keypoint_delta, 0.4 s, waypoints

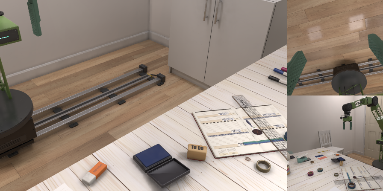R -273 227 564, 0 100 0, -75 0 -67, 104. Base. Camera 506, 1 55 84, 100 -1 0

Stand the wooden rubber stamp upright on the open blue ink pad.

R587550498488498458565498494 B500500500
